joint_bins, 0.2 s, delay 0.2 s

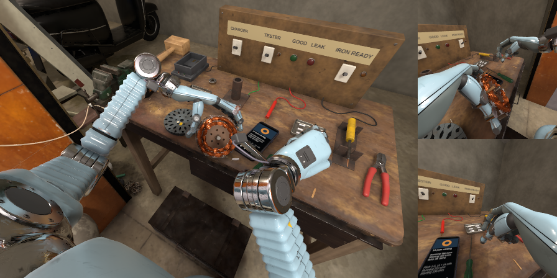R joints 27 0 -42 123 -51 -93 77, 530 -2 849, 50 27 -82, 76 -59 27, 16, tips 16 71 128, 26 103 127, 7 103 127, -9 63 71, -21 61 62. L joints 27 43 11 94 94 -93 -16, 487 210 823, -45 -37 -81, -66 75 3, 108, tips 16 -13 121, 25 -165 121, 7 -165 122, -11 -166 117, -28 -163 96. Torso joints 272. Camera 156 39 1223, 56 32 -76, 50 -87 0

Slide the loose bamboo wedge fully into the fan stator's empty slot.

139 145 134 133 161 119 109 25 128 130 127 128 126 128 128 126 127 129 128 126 128 128 126 128 128 128 128 128 128 128 255 128 128 128 128 128 128 128 128 128 128 128 128 128 128 128 129
